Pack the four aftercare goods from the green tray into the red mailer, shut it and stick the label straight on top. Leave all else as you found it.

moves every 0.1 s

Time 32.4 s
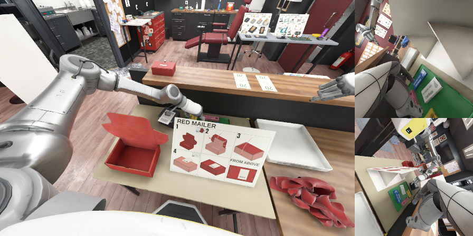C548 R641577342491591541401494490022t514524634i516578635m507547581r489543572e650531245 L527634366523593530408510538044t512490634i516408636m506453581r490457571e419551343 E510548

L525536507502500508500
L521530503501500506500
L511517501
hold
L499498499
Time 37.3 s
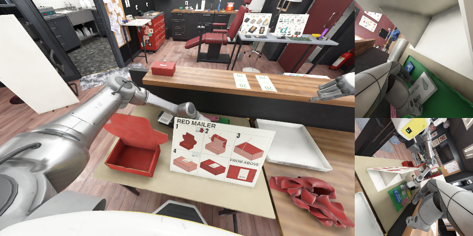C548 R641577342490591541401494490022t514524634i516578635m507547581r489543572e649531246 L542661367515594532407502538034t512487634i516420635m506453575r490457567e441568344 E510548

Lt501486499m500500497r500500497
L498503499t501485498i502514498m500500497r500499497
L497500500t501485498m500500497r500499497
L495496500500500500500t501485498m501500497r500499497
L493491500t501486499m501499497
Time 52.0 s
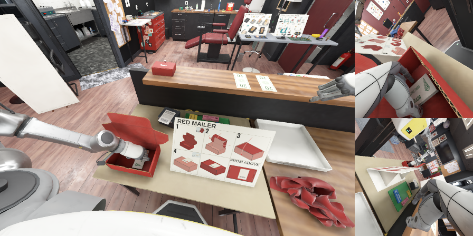C548 R641577342490591541401494490022t514524634i516578635m507547581r489543572e650531246 L448661318504598521402501518044t512490634i517408635m507453580r490457571e360553301 E510548

L500477500
L501462499
L503452498
L505446498
L507444499499501500500e499462487
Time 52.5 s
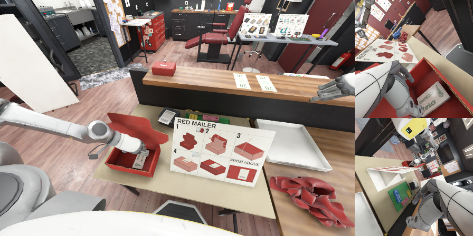C548 R641577342490591541401494490022t514524634i516578635m507547581r489543572e650531246 L449641318504598522402501517044t512490634i517408635m507453580r490457571e361535299 E510548

L509444499499502500500t500501500i500499500e497474482
L510445500499502500500e495479481
L512445500499502500500
L514446501499502499500
L516446502499503499500
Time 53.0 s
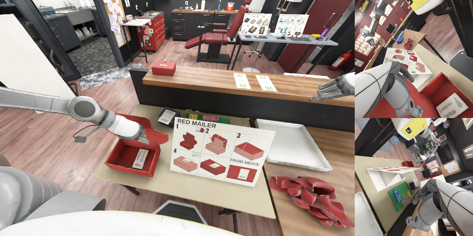C548 R642577342490591541401494490022t514524634i516578635m507547581r489543572e650531246 L456612319506598521402501521045t512491634i517407635m507453580r490457571e358523289 E510548

L518447504500504498500
L521449507501505497500
L524452511501506496500
L529458517501508495500
L535467523502510494500
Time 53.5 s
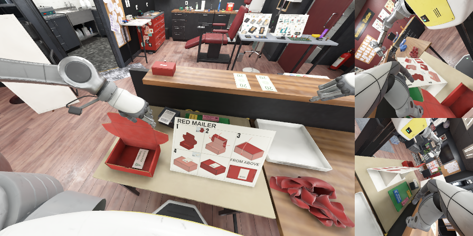C548 R642577342490591541401494490022t514524634i516578635m507547581r489543572e650531246 L468587324513597521405506530045t512491634i517407635m507453580r490457571e362517293 E510548

L540481528503510493500
L542496531504509492500e529505545
L542509531504508492500e530513546
L541518531503507492500e530520545
L539524529503505493500e530527542
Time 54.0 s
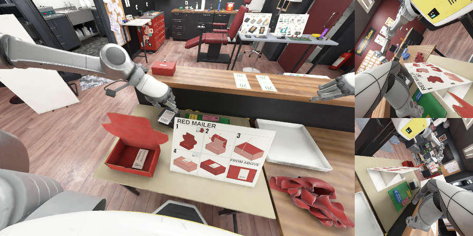C548 R641577342490591541401494490022t514524634i516578635m507547581r489543572e650531246 L490586339528594522412515546045t512491634i517407635m507453580r490457571e377520315 E510548

L538528528503504494500
L538530526503503495500
L538532525502502496500
L538533524502501496500
L538534522
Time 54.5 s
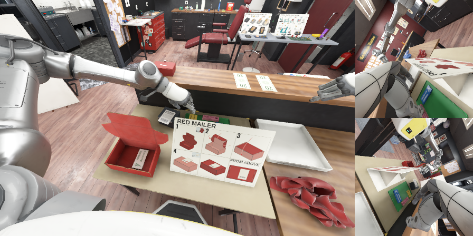C548 R641577342490591541401494490022t514524634i516578635m507547581r489543572e650531246 L510601353535591523416520551045t512491634i517407635m507453580r490457571e394536332 E510548

L539534521
L539534519501499498500
L540534517501497499500
L541535515500496500500
L543535512500495502500
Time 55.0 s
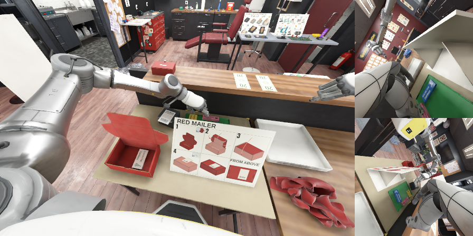C548 R641577342490591541401494490022t514524634i516578635m507547581r489543572e650531245 L531619363536590523415521549045t512491634i517407635m507453580r490457571e415551342 E510548

L544534509499493503500
L546531505498491505500
L548530500498489507500
L548529495497487509500
L547527492496486510500
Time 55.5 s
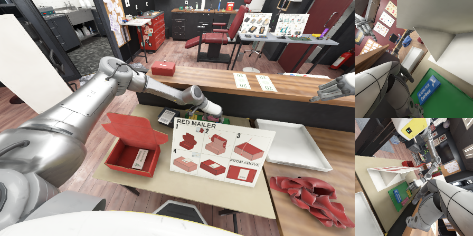C548 R641577342490591541401494490022t514524634i516578635m507547581r489543572e649531245 L555636365521595523407513534045t512491634i517407635m507453580r490457571e446553345 E510548

L541527491496486510500
L533528491497488508500
L522522493499492506500
L510510496
L502502498501498500500
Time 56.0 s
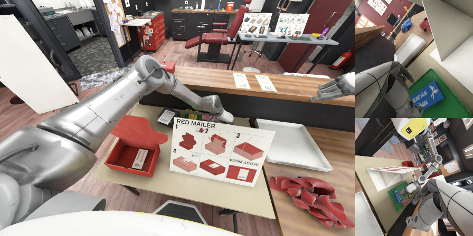C548 R641577342490591541401494490022t514524634i516578635m507547581r489543572e649531245 L568648362504598520401501517045t512491634i517407635m507453580r490457571e471551341 E510548

hold
hold
L500510500500500500500
L500519501
L500521500
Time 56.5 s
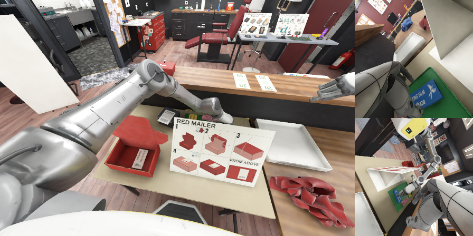C548 R641577342490591541401494490022t514524634i516578635m507547581r489543572e649531245 L569653362505598520401501516045t512491634i517407635m507453580r490457571e472555341 E510548

L499516501
L499514500
L499512498
L499511499
L499511499
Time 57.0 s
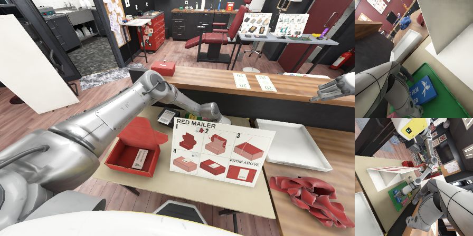C548 R641577342490591541401494490022t514524634i516578635m507547581r489543572e649531245 L569661362505598520401501516045t512491634i517407635m507453580r490457571e473563339 E510548

L499507499
Li500503500
Lt501496500i500506500
hold
hold
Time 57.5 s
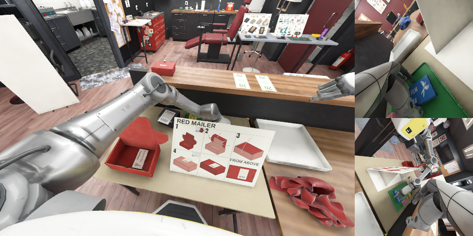C548 R641577342490591541401494490022t514524634i516578635m507547581r489543572e649531246 L570661363505598521401502516045t512492633i516409635m507453580r490457571e473564340 E510548

Li501506501
hold
Lt500500501
Li500505500
hold
Lt500501500
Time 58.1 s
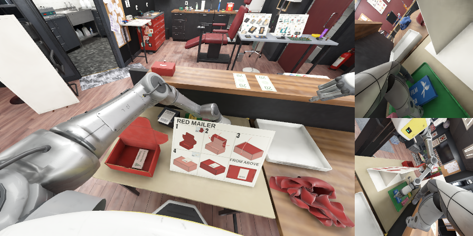C548 R641577342490591541401494490022t514524634i516578635m507547581r489543572e649531246 L570661363505598521401502516044t512492634i515411635m507453580r490457571e473564340 E510548

Lt500502500i501505500
hold
Li501505500
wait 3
Li501501500
Lt500495500i501506500m500500499
Lt500490500i501512499m500500497r500500497
Lt500486500i502516499
Lt500485500i502516499m500500497r500500497
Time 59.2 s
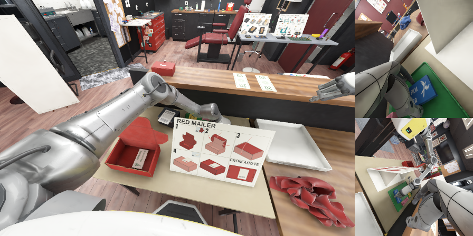C548 R641577342490591541401494490022t514524634i516578635m507547581r489543572e649531246 L570661363505598521401501516039t512490634i516418635m507453577r490457569e473564340 E510548

Lt501484499i502512499m500500497r500500497
Lt501485499i502511499m500500497r500500497
Lt501485498m500500497r500500497
Lt501484498i502512498m500500497r500500497
L498505498t501484498i501513498m500500497r500499497
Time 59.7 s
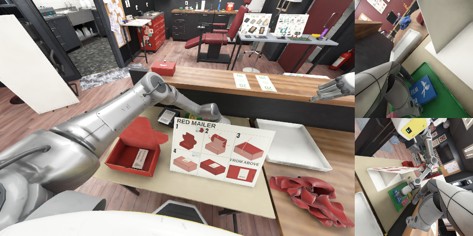C548 R641577342490591541401494490022t514524634i516578635m507547581r489543572e649531246 L570661363505598521401502516035t512488634i516421635m507453573r490457564e473564340 E510548

L497502498t501484499m500500497r500499497
L497498498499500500500t501484499m500500497
L495491497t501484499m500500497r499499498
L493484497498500500500t501485499m500499498
L490476496498500500500t501486498i502515497m500499498r500498499
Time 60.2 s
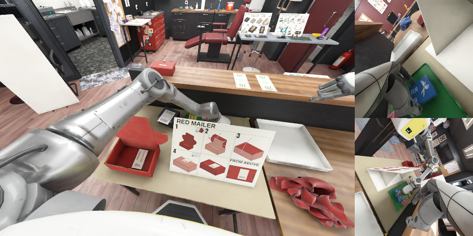C548 R641577342490591541401494490022t514524634i516578635m507547581r489543572e649531245 L568658362505598519401502516034t512487634i516420635m507452569r489455561e471560340 E510548

L487471495497500500500t501486498r500498499
L483463495495500499500t501486498
L479456495494500499500t501485499
L475451494493500499500t501485499
L473449492492500499500t501485499i502514498
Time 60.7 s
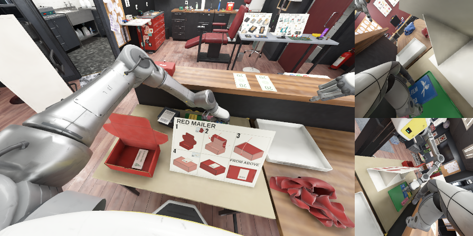C548 R641577342490591541401494490022t514524634i516578635m507547581r489543572e649531245 L559638359506599512401504515035t512487634i516420635m507452567r489453560e460543344 E510548

L471449492492500499500t501485499
L471449492492500500500t500485499
L470450491492500500500t501485498i501514497
L470451490492500499500t501485498
L469451489492501499500t501485498e465477494
